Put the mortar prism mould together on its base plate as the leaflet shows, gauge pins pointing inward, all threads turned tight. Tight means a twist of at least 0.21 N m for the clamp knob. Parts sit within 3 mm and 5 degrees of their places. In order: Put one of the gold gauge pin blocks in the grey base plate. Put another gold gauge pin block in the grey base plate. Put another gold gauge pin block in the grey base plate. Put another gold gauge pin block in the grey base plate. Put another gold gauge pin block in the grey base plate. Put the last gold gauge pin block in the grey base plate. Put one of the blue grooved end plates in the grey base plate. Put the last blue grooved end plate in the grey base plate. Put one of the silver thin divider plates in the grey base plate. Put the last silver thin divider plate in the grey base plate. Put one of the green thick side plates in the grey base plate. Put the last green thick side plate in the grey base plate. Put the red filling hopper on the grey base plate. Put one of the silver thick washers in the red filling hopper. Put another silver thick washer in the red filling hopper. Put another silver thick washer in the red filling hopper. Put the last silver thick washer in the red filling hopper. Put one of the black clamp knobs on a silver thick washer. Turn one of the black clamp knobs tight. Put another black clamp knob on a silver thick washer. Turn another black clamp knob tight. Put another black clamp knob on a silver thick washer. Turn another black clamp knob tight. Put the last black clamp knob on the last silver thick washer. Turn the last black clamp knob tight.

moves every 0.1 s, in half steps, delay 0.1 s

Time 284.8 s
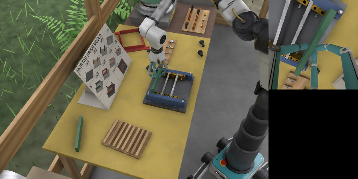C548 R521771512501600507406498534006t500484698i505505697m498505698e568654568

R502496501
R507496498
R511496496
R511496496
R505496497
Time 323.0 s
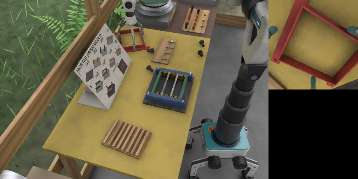C548 R484789617501600500483500598175t500396694i589551695m411551695e572697616

Rm496502496
hold
Rt500504502i496498503m504497503
Rt500506504i495497504m504498503
Ri495497503m504498503
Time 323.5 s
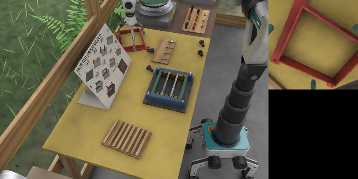C548 R484789617500600500483500598175t500392693i594554693m407554692e572697616

Rt500504503i495497504m504498503
Rt500506503i495497503m504498503
Rt500506503m504498503
Rt500506502i494497502m505497503
Rt500505501m505497502
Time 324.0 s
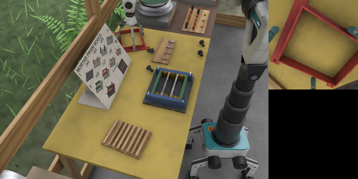C548 R484789617500600500483500598175t500402699i586549698m413550698e572697616

Rt500505500i497498501m505497501
Rt500505500i495497500m504497500
Rt500505500m504498500
Rt500505500i496498500m504498500
Rt500505500i501501500m500501500
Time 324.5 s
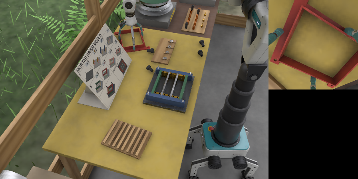C548 R484789617500600500483500598168t500412700i579545699m420546699e572697616

Rt500504500
Rt500505500
Rt500504500
Rt500504500
Rt500504500
Rt500504500
Rt500504500
Rt500504500
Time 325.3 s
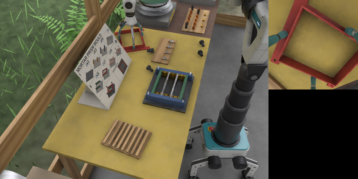C548 R484789617500600500483500598162t500424700i580546699m419547699e572697616

Rt500504500
Rt500504500
Rt500501500i498499501m502499501
Rt500512501i482490505m518489505
Rt500525500i465480506m535480506
Rt500535499i454474505m546474505
Ri454477504m546478505
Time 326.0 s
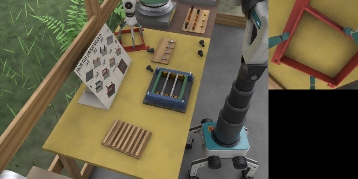C548 R484789617500600500483500598149t500434700i578541700m422541700e572697616

Rt500524500i451480504m548481505
Rt500519500i449482504m550482504
R503494497i449483504m551483504
R503476497i449484504m551484504
R503450497i451486503m549486504
R503408497
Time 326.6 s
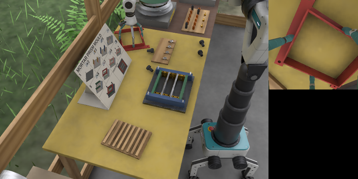C548 R484788617501600500482500598142t500441700i577540701m422541700e572697616

R509376492t500517500i451487504m549486505
R539376472502504501500t500516499i450487504m549486504
R572396448502508501500
R606434425500514500500t500514500i450487504m550487504
R623466407500516500500
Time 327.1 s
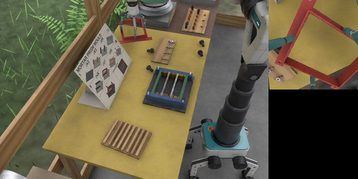C548 R491767612500600500485500599143t500443700i577542700m422542700e578689624

R622486390501518498500t500512500m551488504
R613494376500518497500i449487504e548496530
R596494362500518497500t500511500i449488504m552489504e521500512
R581496352498518499500t500510500i448489504e497504497
R568496343498518499500m552489504e474508484
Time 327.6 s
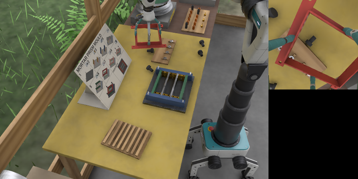C548 R514765589499600500498500600143t500443700i577542700m423543700e591687633

R556496338500518497500t500509500i448489504m552489504
R546494338501516498500t500508500i447490504m552490504
R540496336501516498500
R537496336500516500500t500507500i447491503m553490504
R539496337500518500500t500506500
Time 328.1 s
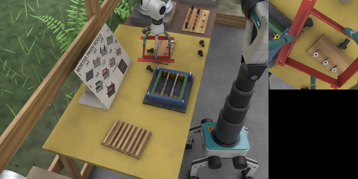C548 R524765556500600500510500599143t500443700i577543700m423544700e581690626

R537494336500518500500i446491503
R537494336500516500500
R538496334500516500500
R539496337500516500500m553491503
R537496346500516500500
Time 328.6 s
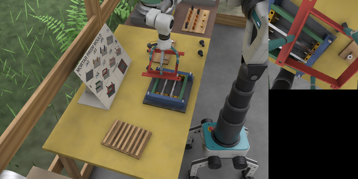C548 R531765522500600500522500598143t500443700i577543700m422544700e564695607

R534498359500514500500m553491504
R526508390500512500500
R518516424
R511514462
hold
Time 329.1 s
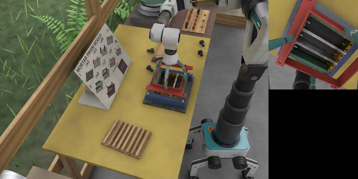C548 R537767498500600500531500595143t500443700i577543700m422544700e553699586

R504500495
hold
R503496497
hold
R501496496
R500500490503502500500
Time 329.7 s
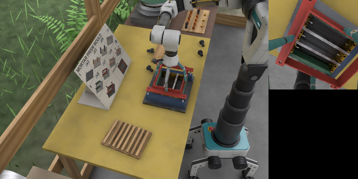C548 R537768497500600499531501595143t500443700i577543700m422544700e552700585

R500502487
R499504486
R499506489
R499510492
R501514496500500500500
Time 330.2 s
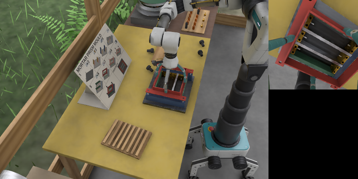C548 R536769495500600500532500595143t500443700i577543700m422544700e552701583

R503518497
R503518497
R504518498
R503514497
hold
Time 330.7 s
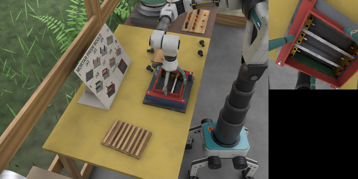C548 R536774495500600500532500595143t500443700i577543700m422544700e552703582

R501500498m553490504
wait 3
R503498497t500505500i464486505m536486505
Rt500502500i487498503m513498503
Rt500499500i500501500m500501500
Rt500499500i501502500m499501500
Rt500498500i501502500m499501500
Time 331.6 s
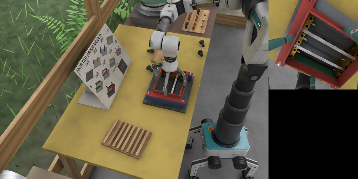C548 R536775495500600500532500595147t500442700i579543700m421544700e553704582

R503498500500500500500t500497500m499501500
Rt500493500i504503500m496503500
Rt500482500i510507496m491506496
Rt500472500i513509492m487509492
Rt500470498i514509488m485510488
Rt500475494i515509487m484510487
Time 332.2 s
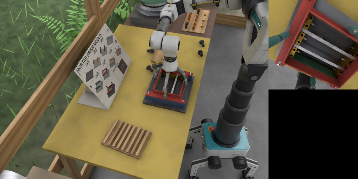C548 R537775495500600500532500595175t500421701i589551696m411551696e553704583

Rt500484494i512507491m488507491
Ri506504496m494503496
Ri500500499m500500499
Rt500499499i497498501m503498501
Ri496498502m504498502
Ri497498503m503498503
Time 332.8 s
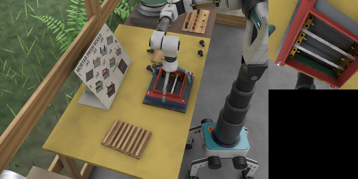C548 R537775495500600500532500595175t500394694i602559684m398559684e553704583

Ri496498504m504498504
Ri496498504m504498504
Ri496498504m504498504
Ri496498503m504498503
Ri496498503m504498503
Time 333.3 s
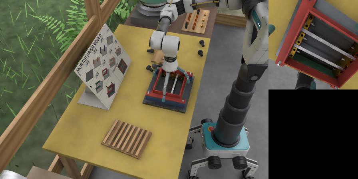C548 R537775495500600500532500595175t500394693i596556690m403556690e553704583

Ri496498503m504497503
hold
Ri499499501
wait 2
R501492498
R501486498
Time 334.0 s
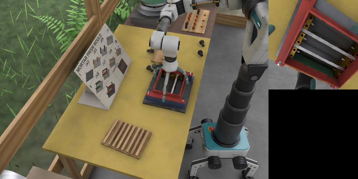C548 R537775495500600500532500595175t500394693i592553693m408553693e553704583

R501476498
R503470503500502500500
R504464511500504500500
R503462521500508500500t500502502i498499502m502499502
R505468535500512500500t500507505i493496505m507496505
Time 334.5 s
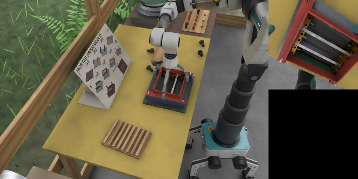C548 R537770496500600499533500594175t500394693i592553693m408553693e552702583

R505476551500518500500t500512506i489494506m510494506
R507484560500522500500t500513504i489493504m511494504
R506490568501524498500t500512502i490494502m510495502
R508496569501524498500t500511500i491494500m510495500
R507498570503524500500t500511500i490494500m510494500
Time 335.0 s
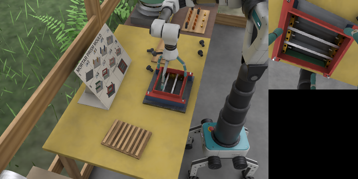C548 R537766508500600499546501589165t500412700i577544700m423545700e556699593

R507498570502524501500t500511500i490494500m510494500
R507498570500526500500t500511500i490494500m510494500
R507498570500526500500t500511500i490494500m510494500e545488565
R507498570500526500500t500511500i490494500m510494500
R507498570500524500500t500511500i489494500m510494500
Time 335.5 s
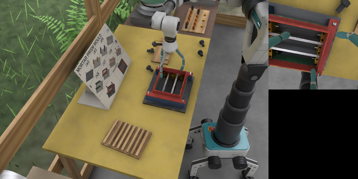C548 R538766523500600499561500579127t500430700i561535700m439535700e564698606

R507498570501524498500t500511500i489494500m510494500
R508498572501524498500t500511500i489494500m510494500
R507498570501524498500t500511500i489494500m510494500
R507498570502526501500t500511500i489494500m510494500
R507498570502526501500t500512500i490494500m510494500
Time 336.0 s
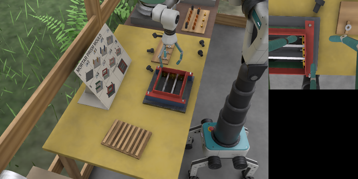C548 R539766538501600499574500567089t500449700i543525699m455526700e574696618

R507498570502526501500t500512500i490494500m510494500
R507498570500524500500t500512500i490494500m511494500
R507498570500524500500t500513500i489494500m511494500
R508498572500524500500t500513500i489494500m511494500
R508498572500524500500t500504499i496498499m504498499
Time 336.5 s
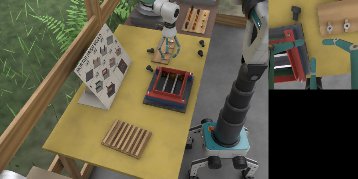C548 R540766553500600499585500553050t500469700i527516700m472516700e585694628

R507496570500524500500t500513496i484491495m516491495
R507496570501526498500t500502500i498499500m503498500
R507498570501526498500t500509498i491495498m509494498
R507498570501526498500t500496502i506503503m495503503
R506500568502524501500
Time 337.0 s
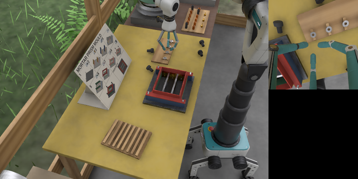C548 R541766569501600499593500537025t500481698i516509697m484509697e597690636

R507506563502522501500
R507514555502520501500
R506524544500516500500
R503530531500512500500
R503534518
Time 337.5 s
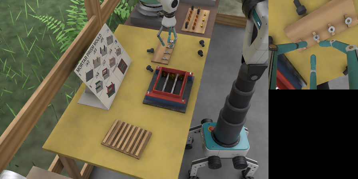C548 R542769581500600499597500523036t500476700i521512700m479512700e607688640

R502532510
R503526503
R503518500
hold
hold
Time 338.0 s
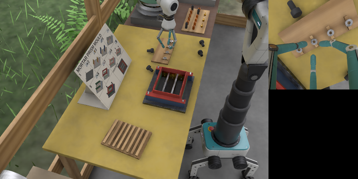C548 R542775583500600499598500521036t500476700i521512700m479512700e608689640

hold
hold
R503518500
R503538500e500502500
R504554501502500501500
R502556501
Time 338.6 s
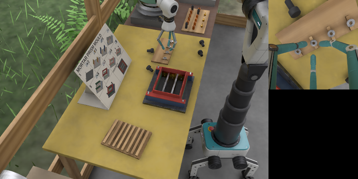C548 R542779583500600499598500521036t500476700i521512700m479512700e608690640

R503554500
R504548498
R503532497
R503516497
hold
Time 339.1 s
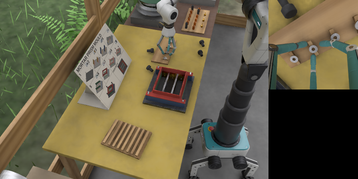C548 R542789584500600500598500521036t500476700i521512699m479512699e607692639

hold
R501498498
R501494498
R501492498i499500500
hold
hold
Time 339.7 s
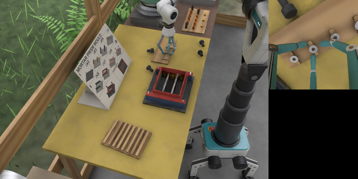C548 R542788584500600500598500521036t500476700i521512700m479513700e607692639

hold
hold
R503496497
hold
R503496497
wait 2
Rt500506500i495497500m505497500
Rt500511500i491495500m510494500
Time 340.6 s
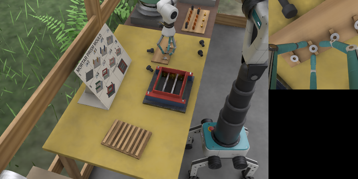C548 R542788584500600500598500521036t500476700i521512699m479513700e607692640

Rt500504499i495497499m506497498
Rt500507498i492495498m509495497
Rm506497498
Ri495497499
R501488498m505497499
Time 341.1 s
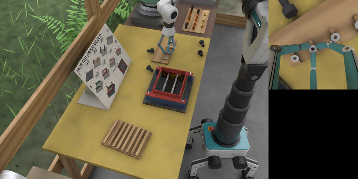C548 R542788584500600500598500521018t500485699i513507699m487508699e607692640

R501470498
R501442496i494497498m506496498
R499410492500498500500
R490402468500484500500
R476416431500462500500t500505499
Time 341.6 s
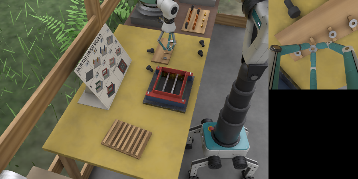C548 R542778583499600500598501521017t500485699i513508699m487508699e608690640

R461446393501440498500m506496498
R452472370501426498500i494496498
R450486360501422498500m507496498e380526429
R451494358500420500500e385520423
R453496365500424500500
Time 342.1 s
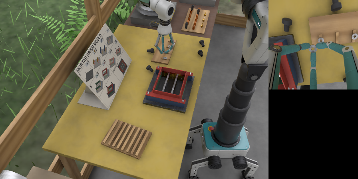C548 R533769561500600500579500562017t500485699i513507699m488508699e590693632

R457502379499432502500i493496498m507495498
R465508404499446502500
R478516432499462502500
R489516460499478502500t500506498m507495497
hold
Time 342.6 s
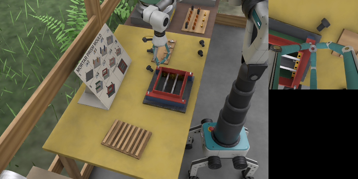C548 R526771540500600500547500588017t500484699i513507699m488508699e572696616

hold
Ri492495497m507494497
hold
hold
R501500498502500501500
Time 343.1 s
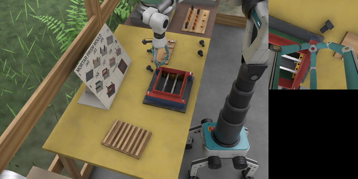C548 R525772538500600499545500590016t500484699i512507699m488507699e571697615

R501504498
R501506498
R501506498
R501508498
R504512498
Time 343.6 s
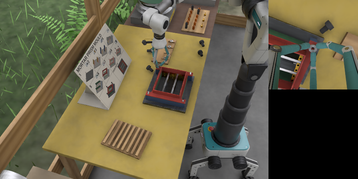C548 R525773538500600500544500590016t500484699i512507699m488507699e571698614

R504514498
R503514497
hold
hold
hold
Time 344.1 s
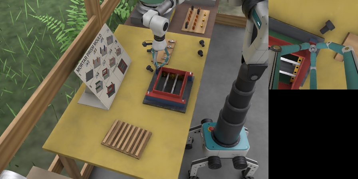C548 R525776538500600500544500590016t500484699i512507699m488507699e571699614

hold
Rt500503500i497497499m504497499
Rt500499500i500500501m500500501
Ri501501500m499500500
Rt500498499i501501499m499501499
Rt500498500i502501499m498501499
Rt500497500i502501500m498501500
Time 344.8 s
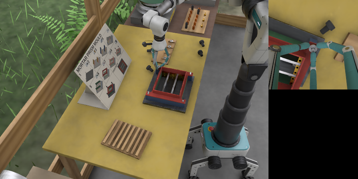C548 R525776538500600500544500590020t500483699i514508699m486508699e571699614

Rt500496500i504502500m496502500
Rt500497500m496502500
Ri503502500
Rt500499501
hold
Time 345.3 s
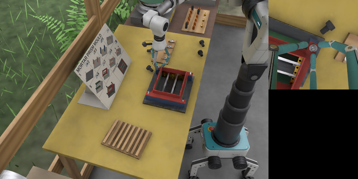C548 R525776538500600500544500590031t500478699i519511699m481511699e571699614

hold
R504478501
R507460511502504501500t500498500i502501501m498501501
R517450540500518500500
R531454575500534500500m498501500
R543468611500550500500i501500500
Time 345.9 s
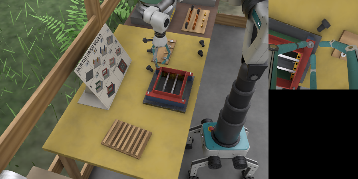C548 R526771542499600500549500587035t500476700i520512700m480512700e572697616

R551484633500560500500
R556496645498564499500
R558500649498566499500
R558500649500568497500
R558502647501568498500
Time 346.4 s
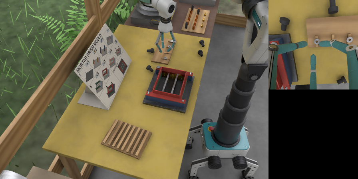C548 R536768571499600499581501558036t500476700i521512700m479512699e594691634

R554508636501562498500
R547516619501554498500
R534528585500538500500
R519536549500524500500
R509530520
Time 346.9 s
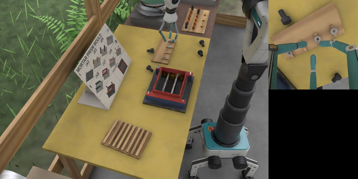C548 R546772596500600499597500523036t500476700i521512700m479512699e618684644

hold
hold
hold
hold
R506514499
R507532501502498501500
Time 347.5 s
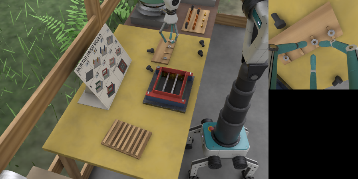C548 R546775597500600499598500520036t500476700i521512700m479512699e620684644

R509546502
R506550502
R504548501
R501542498
R503528497
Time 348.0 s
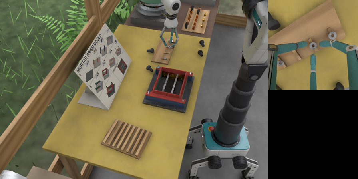C548 R547784598500600500598500521036t500476700i521512700m479512699e619686644

hold
hold
hold
hold
Rt500506500i495497500m504497500
R501498498t500511500i491495500m509495500
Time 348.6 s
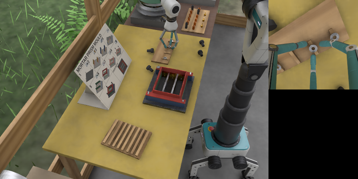C548 R547788598500600500598500521036t500476700i521512700m479512699e619687643

Rt500505499i494497499m505497499
Rt500508497i490494496m510495497
Rt500506498i493496498m506496498
R503498497t500505499i495497499m505497499
hold
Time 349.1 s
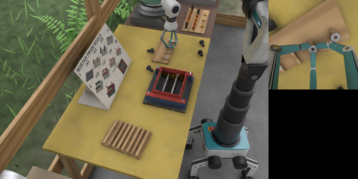C548 R547788598500600500598500521017t500485698i513507698m486508698e619687643

Rm506497498
R503486497i494497498
R503466497m506496498
R503432497
R502396494500502500500t500505499i494496498m506496498
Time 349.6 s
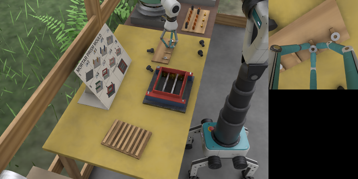C548 R547786598500600500598500521017t500485699i513508699m487508699e619687644

R511384468500510500500
R523402425500524500500m507496498
R537434383501538498500i493496498e465498495
R543466357501548498500
R548484345501554498500
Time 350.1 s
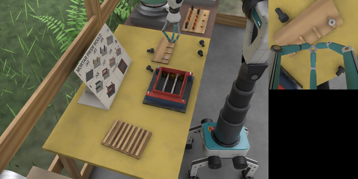C548 R550768589499600500600501510017t500485699i512507699m487508699e619683644

R552494340500556500500t500506498i492496497m508495497
R553498342500556500500
R553498342498556499500
R552498340498556499500
R552498340497556500500
